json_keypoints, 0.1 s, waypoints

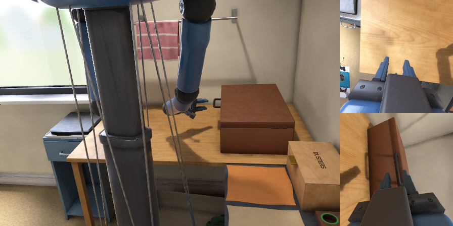R 568 -90 927, 77 -62 -15, 4 -18 98, 35. L 341 358 982, 20 4 -98, 20 -98 1, 41. Base. Camera -895 -507 1516, 85 37 -38, 37 -93 -8
{"right": {"points": [475.5, -15.2, 945.8, 566.4, -84.8, 900.5, 568.9, -94.9, 954.4]}, "left": {"points": [316.8, 354.0, 1099.5, 347.6, 328.4, 982.3, 335.0, 388.4, 981.9]}, "base": [0.0, 0.0, 0.000]}

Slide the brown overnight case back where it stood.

{"right": {"points": [472.4, -14.3, 950.9, 562.4, -83.7, 903.6, 565.1, -95.0, 957.3]}, "left": {"points": [316.5, 354.2, 1099.9, 347.8, 328.3, 982.9, 335.1, 388.2, 982.3]}, "base": [-0.3, 0.0, 0.000]}
